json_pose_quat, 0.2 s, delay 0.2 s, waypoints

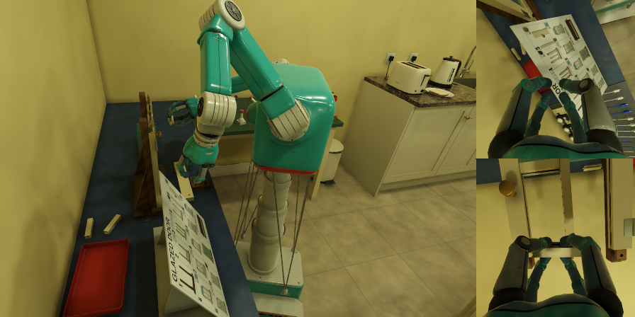R 459 36 1093, 85 37 -38, 2 70 72, 22, tips 0 -17 122, 18 0 122, 0 18 122, -18 0 122. L 274 441 1139, 30 -15 -94, -81 -56 -16, 19, tips 0 16 123, 17 0 123, 0 -16 123, -17 0 123. Base. Camera 123 1025 1585, 5 -84 -55, -99 -11 7
{"right": {"position": [0.459, 0.036, 1.093], "rotation": [0.442, 0.198, 0.808, 0.335], "gripper": 0.022, "thumb": [0.000, -0.017, 0.122], "index": [0.018, 0.000, 0.122], "middle": [0.000, 0.018, 0.122], "ring": [-0.018, 0.000, 0.122]}, "left": {"position": [0.274, 0.441, 1.139], "rotation": [0.003, -0.866, 0.471, -0.169], "gripper": 0.019, "thumb": [0.000, 0.016, 0.123], "index": [0.017, 0.000, 0.123], "middle": [0.000, -0.016, 0.123], "ring": [-0.017, 0.000, 0.123]}, "base": [0.000, 0.000, 0.000]}

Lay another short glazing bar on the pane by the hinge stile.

{"right": {"position": [0.463, 0.097, 1.153], "rotation": [0.538, 0.172, 0.723, 0.397], "gripper": 0.008, "thumb": [0.000, -0.004, 0.115], "index": [-0.004, 0.001, 0.110], "middle": [0.001, -0.005, 0.109], "ring": [0.003, 0.001, 0.110]}, "left": {"position": [0.273, 0.440, 1.139], "rotation": [0.000, -0.868, 0.468, -0.167], "index": [0.018, 0.000, 0.123], "middle": [0.000, -0.017, 0.123], "ring": [-0.018, 0.000, 0.123]}}
